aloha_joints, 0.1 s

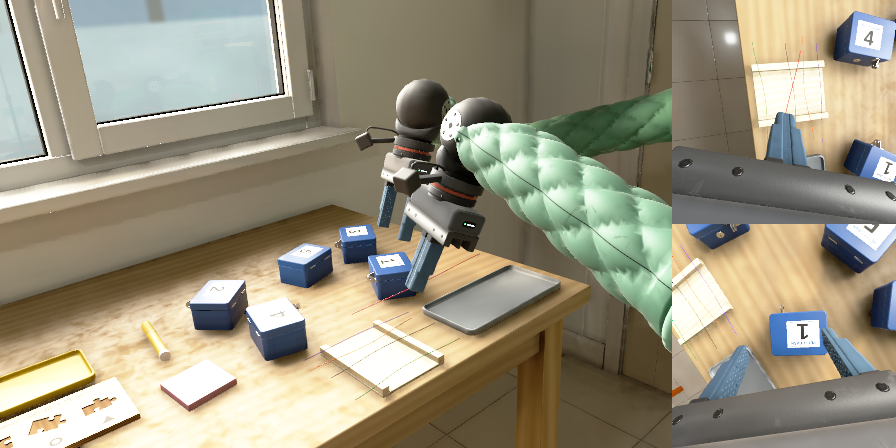R joints 75 13 -65 99 -115 97 45, 768 165 122, 24 22 -94, 54 -84 -6, 86. L joints 71 66 -61 124 -114 98 87, 699 378 122, 37 15 -92, 56 -82 9, 0. Torso joints 496. Camera 590 1049 448, 29 -90 -33, -96 -27 -9
[1.236, 1.155, -1.061, 2.168, -1.986, 1.706, 1.517, 0.00, 1.302, 0.232, -1.133, 1.726, -2.000, 1.690, 0.779, 0.79, 0.496]

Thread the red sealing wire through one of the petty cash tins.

[1.236, 1.155, -1.062, 2.168, -1.986, 1.706, 1.517, 0.00, 1.303, 0.244, -1.155, 1.759, -2.046, 1.725, 0.880, 1.00, 0.496]
